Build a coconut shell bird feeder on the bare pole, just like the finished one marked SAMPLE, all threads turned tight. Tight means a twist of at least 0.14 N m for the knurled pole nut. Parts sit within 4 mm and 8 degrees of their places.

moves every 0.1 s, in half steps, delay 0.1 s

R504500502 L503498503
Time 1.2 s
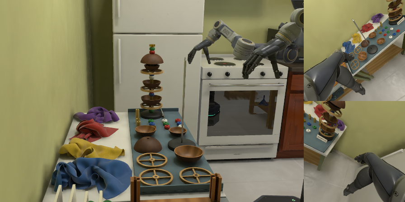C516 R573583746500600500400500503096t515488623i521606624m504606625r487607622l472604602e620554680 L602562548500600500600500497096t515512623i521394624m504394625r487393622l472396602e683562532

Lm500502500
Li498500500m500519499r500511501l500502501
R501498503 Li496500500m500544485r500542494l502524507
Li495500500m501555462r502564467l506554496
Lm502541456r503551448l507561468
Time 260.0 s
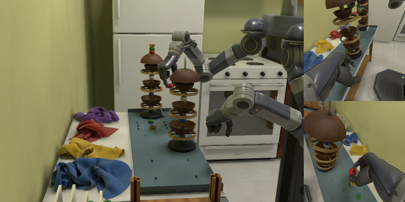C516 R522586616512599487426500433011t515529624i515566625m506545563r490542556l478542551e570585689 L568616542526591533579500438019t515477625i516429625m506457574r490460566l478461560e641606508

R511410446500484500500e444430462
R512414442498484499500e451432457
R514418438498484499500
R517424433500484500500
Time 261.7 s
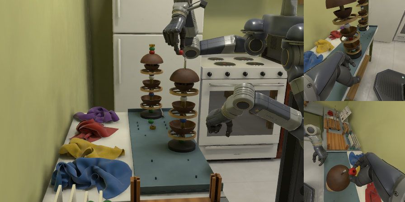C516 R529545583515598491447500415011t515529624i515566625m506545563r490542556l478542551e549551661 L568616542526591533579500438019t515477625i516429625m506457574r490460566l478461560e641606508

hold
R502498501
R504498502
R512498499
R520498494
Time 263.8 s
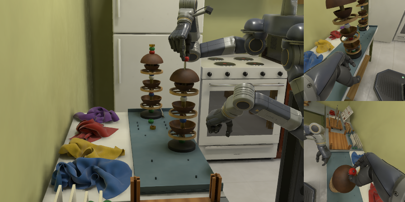C516 R535552580515598491448500414011t515529624i515566625m506545563r490542556l478542551e550556662 L568616542526591533579500438019t515477625i516429625m506457574r490460566l478461560e641606508

R501526503t501511497i501490497
R504512502t500504499i500497499
Rt500499500i500501500
Rt500498500i500502500
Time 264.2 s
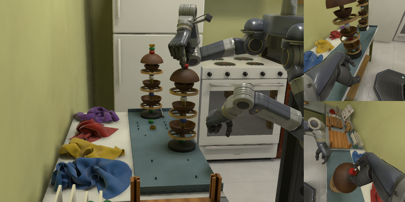C516 R535558580515598491448500414011t515529624i515566625m506545563r490542556l478542551e551561663 L568616542526591533579500438019t515477625i516429625m506457574r490460566l478461560e641606508

R501498503t500496500i500503500
Rt500496500i500504500
Rt500493500i500505500m500499505r500500503l500498504
Ri500503500m500498507r500499504l500499503
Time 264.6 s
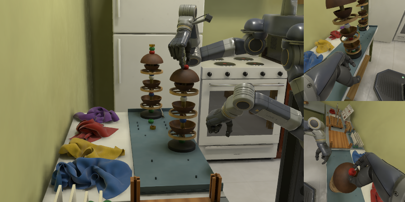C516 R535558580515598491448500414017t515525624i515570625m506545563r490542556l478542551e551561663 L568616542526591533579500438019t515477625i516429625m506457574r490460566l478461560e641606508

Rm500498508r500498507l501498506
Rm500500506l500500503
Rm500501504r500499505l500500503
Rm500500502r500500502l500500502
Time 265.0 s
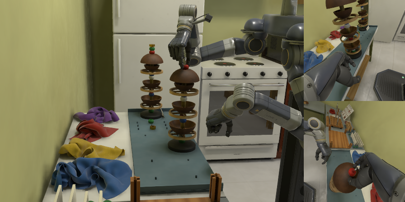C516 R535558580515598491448500414023t515520624i515573625m506542571r490540563l478540556e551561663 L568616542526591533579500438019t515477625i516429625m506457574r490460566l478461560e641606508

Rm500501502r500500502l501499503
hold
hold
R501486503
R498472504t500497500i500503500
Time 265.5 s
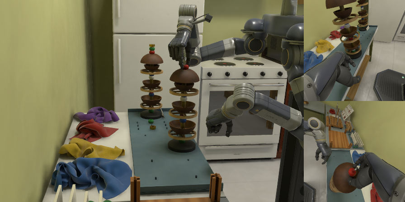C516 R535558580515598491448500414023t515520624i515573625m506544574r490540566l479539560e551561663 L568616542526591533579500438019t515477625i516429625m506457574r490460566l478461560e641606508

R497462507500502500500
R495462511500504500500
R490476517498512499500
R485494524496520498500
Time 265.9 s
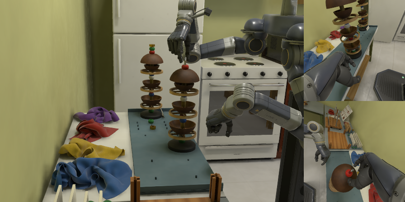C516 R533551581515598491447500415027t515518624i515576625m506544574r490540566l479539560e550556662 L568616542526591533579500438019t515477625i516429625m506457574r490460566l478461560e641606508

R480510531496528498500e505510533
R478520534495534498500
R479524537493536497500
R481528538495536498500
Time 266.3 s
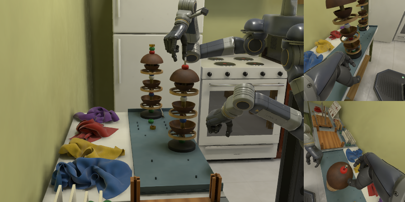C516 R529553586514598485431499428028t515517624i515576625m506544574r490540566l479539560e551558668 L568616542526591533579500438019t515477625i516429625m506457574r490460566l478461560e641606508

R481532538495538498500
R481534538495538498500
R482534536495536498500
R484536537495536498500
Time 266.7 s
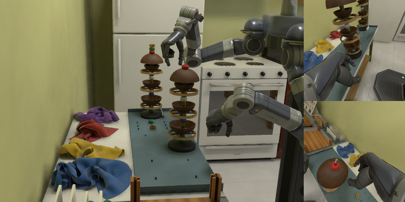C516 R524560594511597476414497450028t515517624i515576625m506544574r490540566l479539560e554565675 L568616542526591533579500438019t515477625i516429625m506457574r490460566l478461560e641606508

R486538537495536498500
R486538537494536499500
R487540538494536499500e524532526
R489542539495538498500
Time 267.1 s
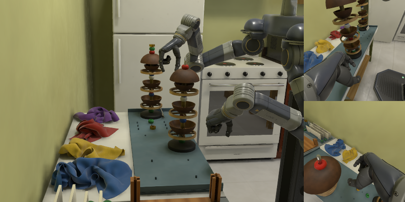C516 R520568601505595470403497475028t515517624i515576625m506544574r490540566l479539560e559573680 L568616542526591533579500438019t515477625i516429625m506457574r490460566l478461560e641606508

R489542539496538498500
R491542540496536500500
R493544541494536499500
R494546539494536499500
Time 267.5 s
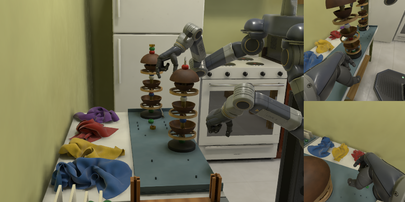C516 R517577610496594465400497503028t515517624i515576625m506544574r490540566l479539560e564581684 L568616542526591533579500438019t515477625i516429625m506457574r490460566l478461560e641606508

R496546540494536499500
R496546538496536500500e529532508
R496546538496538500500e528530506
R498544539495538502500
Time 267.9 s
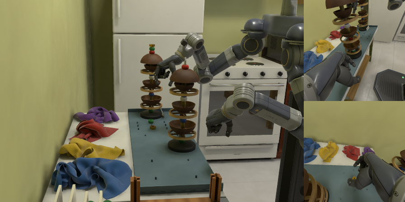C516 R515588618487592463405499531028t515517624i515576625m506544574r490540566l479539560e571589686 L568616542526591533579500438019t515477625i516429625m506457574r490460566l478461560e641606508

R501544538493536501500
R501546538495536502500
R501546538495536502500
R501544538495538502500e530526496
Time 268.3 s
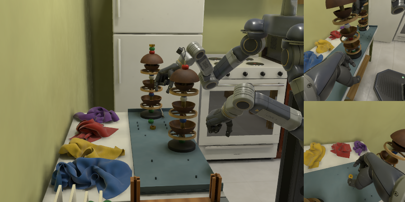C516 R514598626476590464417500556028t515517624i515576625m506544574r490540566l479539560e579597686 L568616542526591533579500438019t515477625i516429625m506457574r490460566l478461560e641606507

R502542536497538503500
R503542534496536505500
R503542534496536505500
R503540534498536505500
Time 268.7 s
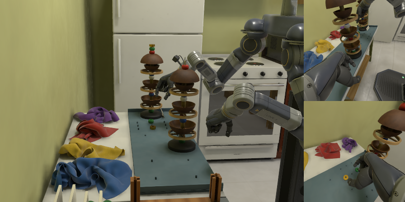C516 R513607634464588469436501577028t515517624i515576625m506544574r490540566l479539560e587603685 L568616542526591533579500438019t515477625i516429625m506457574r490460566l478461560e641606507

R501540533498538505500
R501542531498538505500e516514488
R501542531498536505500
R499542532499536506500
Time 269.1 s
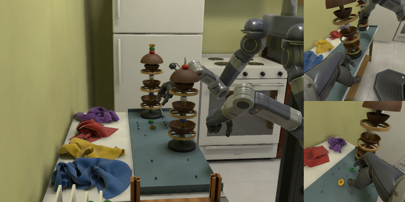C516 R513616641453586478460501591028t515517624i515576625m506544574r490540566l479539560e592608681 L568616542526591533579500438019t515477625i516429625m506457574r490460566l478461560e641606507

R498544530499536506500
R498544530499536506500
R494546528500534504500
R491546525500530504500
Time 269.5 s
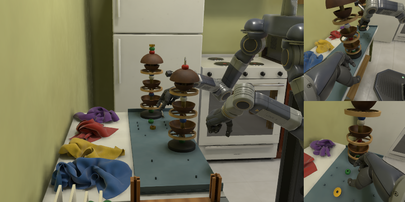C516 R512626648445583492486500599028t515517624i515576625m506544574r490540566l479539560e595611678 L568616542526591533579500438019t515477625i516429625m506457574r490460566l478461560e641606508

R490538517500522504500e488498493
R491526511501512503500
R494512504500504500500
R499504502
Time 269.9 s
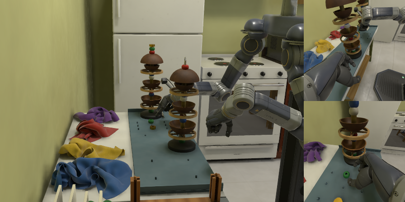C516 R509634653442582502502500600028t515517624i515576625m506544574r490540566l479539560e593611676 L568616542526591533579500438019t515477625i516429625m506457574r490460566l478461560e641606507

hold
hold
hold
R496508500
R488520501
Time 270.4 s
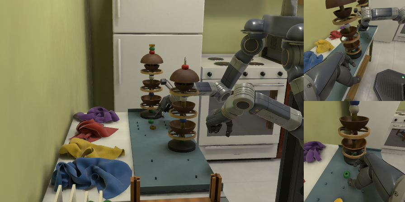C516 R509635653442582502503500600028t515517624i515576625m506544574r490540566l479539560e593611676 L568616542526591533579500438019t515477625i516429625m506457574r490460566l478461560e641606507

R480530500
R478534501
R479530502
R487522501
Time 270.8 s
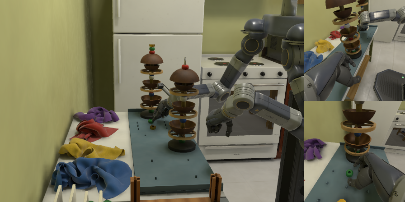C516 R505641653443582502503500600028t515517624i515576625m506544574r490540566l479539560e592610674 L568616542526591533579500438019t515477625i516429625m506457574r490460566l478461560e641606507

R493510501
hold
hold
Rt500505500i500496500
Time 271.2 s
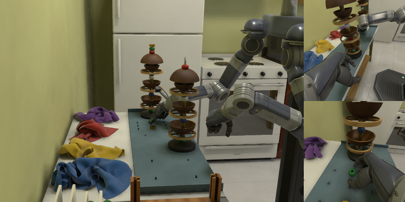C516 R502644653442582502503500600028t515517624i515576625m506544574r490540566l479539560e590610674 L568616542526591533579500438019t515477625i516429625m506457574r490460566l478461560e641606507

Rt500506500
Ri500496500
Rt500504500i500496500
Rt500504500i500496500
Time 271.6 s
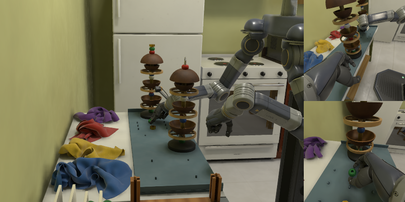C516 R502644653442582502503500600020t515523624i515572625m506544574r490540566l479539560e591610674 L568616542526591533579500438019t515477625i516429625m506457574r490460566l478461560e641606507

Rt500504500i500496500
Rt500504500i500496500
Rt500504500i500496500
Rt500499500i500496500
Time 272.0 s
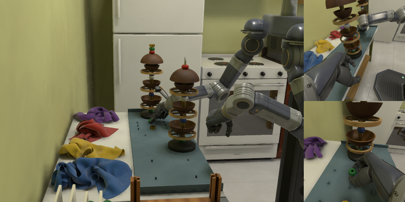C516 R502644653442582502503500600014t515527624i515568625m506544574r490540566l479539560e591610674 L568616542526591533579500438019t515477625i516429625m506457574r490460566l478461560e641606507

Rt500502500i500498500
R502500501t501508498i501493498m500500498r500500499l500500499
Rt501514497i501489497m500500497r500500497l500500497
Rt502515496i502487496m500500497l501500497
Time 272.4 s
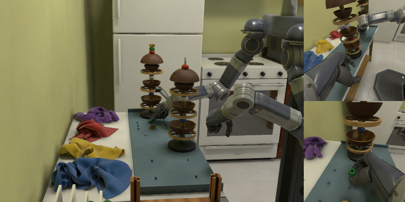C516 R502644653442582502503500600013t515528624i515566625m506544573r490540565l479539559e591610674 L568616542526591533579500438019t515477625i516429625m506457574r490460566l478461560e641606507

Rt501515496i502487496m500500497r500500497
Ri502486496m500500497r500500497l501501497
Rm500500497
Rm500500497r500500497
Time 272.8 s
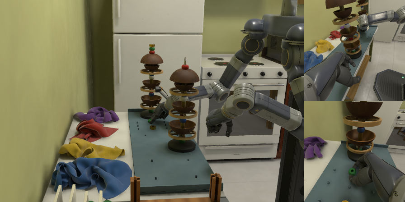C516 R502644653442582502503500600011t515529624i515566625m506544569r491540561l479540555e591610674 L568616542526591533579500438019t515477625i516429625m506457574r490460566l478461560e641606507

R502496501m500500497r499500497l500500498
R502486501
R503472499500498500500t502514496m500500497r500501498l500500498
R505450489500492500500e489490510
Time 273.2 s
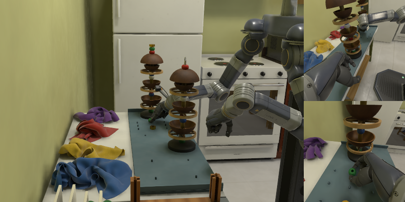C516 R502642653442582501502500600011t514529624i515566625m507544566r490540559l479540553e590610674 L568616542526591533579500438019t515477625i516429625m506457574r490460566l478461560e641606507

R508430477500484500500
R512424464500474500500m500501498r499501499l500501499
R514424454500466500500
R514428449500462500500e488488512
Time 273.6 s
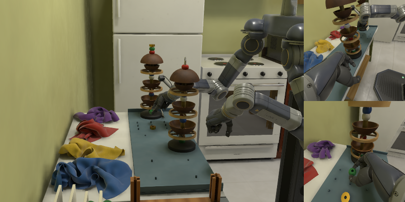C516 R504628646443582493487500599011t515529624i515566625m507545563r490541557l479541552e589608676 L568616542526591533579500438019t515477625i516429625m506457574r490460566l478461560e641606508

R513432451500462500500r500501499l500501499e483486514
R514434454500464500500e482484512
R516436454500464500500e481484509
R515436456500462500500e478482510
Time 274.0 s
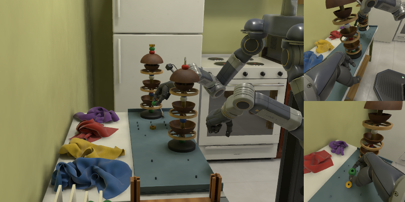C516 R507613634447582478460500592012t515529624i515566625m507545563r490542556l478542551e586606678 L568616542526591533579500438019t515477625i516429625m506457574r490460566l478461560e641606507

R514434458500462500500e475480511
R513434460498462499500e474476510
R514434463498462499500e473474508
R515434465499464502500e473472508
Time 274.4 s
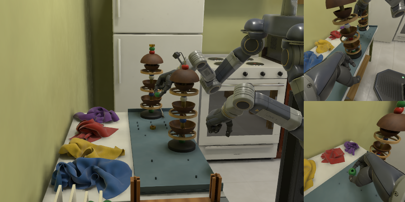C516 R510599625456582463436500577012t515529624i515566625m507545563r490542556l478542551e580601680 L568616542526591533579500438019t515477625i516429625m506457574r490460566l478461560e641606507

R515434465499464502500e471470507
R515436465500462500500e469468506
R517436466500462500500e468466503
R520436465498462499500e470466500
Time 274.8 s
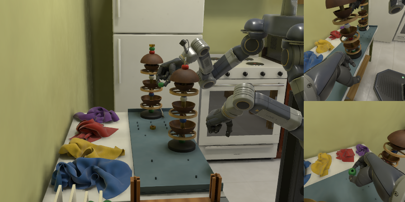C516 R514585616468582453417500556012t515529624i515566625m507545563r490542556l478542551e574594682 L568616542526591533579500438019t515477625i516429625m506457574r490460566l478461560e641606508

R521438463498462499500e470464498
R521440463500464500500
R521440463500464500500
R521442461500462500500
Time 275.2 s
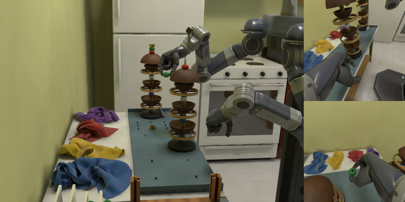C516 R518572608482582446405500531012t515529624i515566625m507545563r490542556l478542551e567586681 L568616542526591533579500438019t515477625i516429625m506457574r490460566l478461560e641606508

R522444460498462499500
R523444458497462501500
R525444459499464502500
R526446457500464500500e473456482
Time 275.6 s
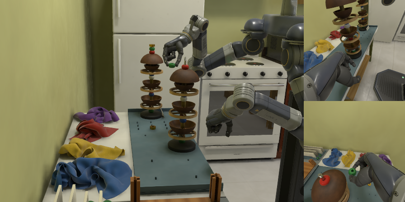C516 R524559598498582443400500503012t515529624i515566625m507545563r490542556l478542551e561579678 L568616542526591533579500438019t515477625i516429625m506457574r490460566l478461560e641606508

R526448457500464500500
R524450460498466499500
R522456464498470499500
R516470474500478500500
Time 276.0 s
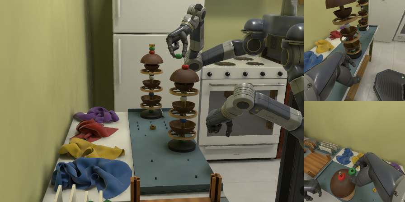C516 R529548589513582444403500477012t515529624i515566625m507545563r490542556l478542551e555569673 L568616542526591533579500438019t515477625i516429625m506457574r490460566l478461560e641606508

R511482485500486500500
R507490494
R504496500497498501500
hold
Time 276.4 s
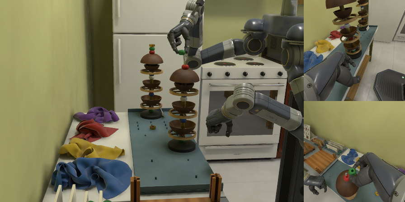C516 R531545586518582446405500468012t515529624i515566625m507545563r490542556l478542551e553566669 L568616542526591533579500438019t515477625i516429625m506457574r490460566l478461560e641606508

hold
hold
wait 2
R507498494
R513498486
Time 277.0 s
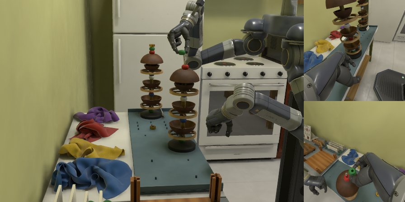C516 R531545586518582445405500468012t515529624i515566625m507545563r490542556l478542551e553566669 L568616542526591533579500438019t515477625i516429625m506457574r490460566l478461560e641606508

R515500480
R514500482
R512502488
R508502492
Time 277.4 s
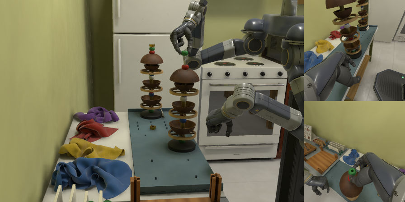C516 R534545581518582446405500468012t515529624i515566625m507545563r490542556l478542551e553566667 L568616542526591533579500438019t515477625i516429625m506457574r490460566l478461560e641606508

R504506500
R503508503
R501508503
R502506501
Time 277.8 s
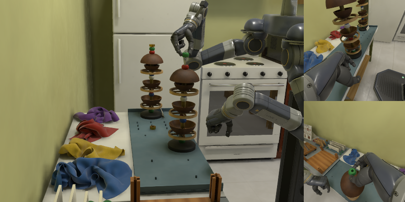C516 R534547581518582445405500468012t515529624i515566625m507545563r490542556l478542551e553567666 L568616542526591533579500438019t515477625i516429625m506457574r490460566l478461560e641606508

R502504501
hold
hold
R503512503
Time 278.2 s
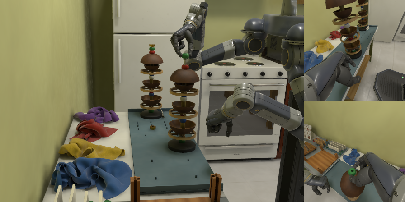C516 R534548581518582445405500468012t515529624i515566625m507545563r490542556l478542551e553568666 L568616542526591533579500438019t515477625i516429625m506457574r490460566l478461560e641606508

R503524503
R504528502
R502526501t501511497i501490497r500501500
R501516503t500504499i500497499
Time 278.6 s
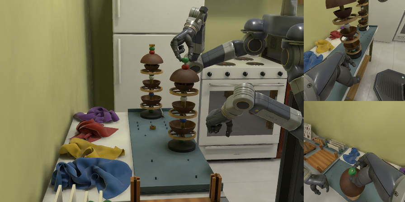C516 R534553581518582445405500468012t515529624i515566625m507545563r490542556l478542551e555571667 L568616542526591533579500438019t515477625i516429625m506457574r490460566l478461560e641606508

Rt500499500i500501500r500499500e501500507
Rt500498500i500502500r500499500
Rt500497500i500503500
Rt500496500i500504500
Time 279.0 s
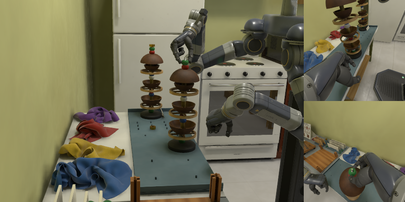C516 R534554581518582445405500468015t514527624i515568625m507545563r490542556l478542551e555572668 L568616542526591533579500438019t515477625i516429625m506457574r490460566l478461560e641606508

R504498502t500494500i500505500m500499505r500500503l500499504
R504498502m500499506r500499504l500499503
Rm500500506r500499508l501498506
Rm500500506l500500503
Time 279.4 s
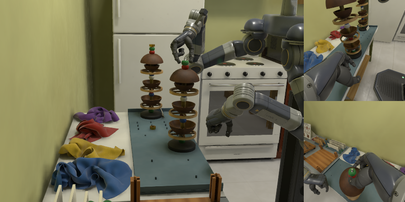C516 R534554581518582445405500468023t514521624i515573625m507544568r490541560l478541554e555572668 L568616542526591533579500438019t515477625i516429625m506457574r490460566l478461560e641606508

Rm500499505l500500503
Rt501499500m500499504r500500502l500500502
hold
hold
R500488509r500500501l500500501
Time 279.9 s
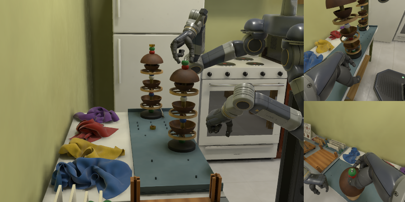C516 R534554581518582445405500468023t515520624i515573625m507543574r490540565l478540558e555572668 L568616542526591533579500438019t515477625i516429625m506457574r490460566l478461560e641606508

R497478516t500499500i500502500
R494470524502500501500
R491470531l501499501
R486494537507498503500t500499500
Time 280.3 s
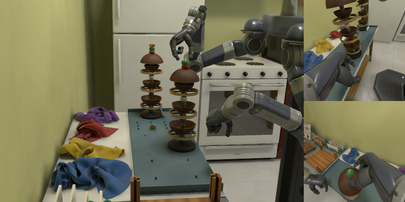C516 R533550583518582446405500468025t515519624i515575625m507543574r490540566l478540559e554570669 L568616542526591533579500438019t515477625i516429625m506457574r490460566l478461560e641606508

R479526543513496506500
R470556548516494507500
R467574549520492509500
R469584550522494510500e529536539
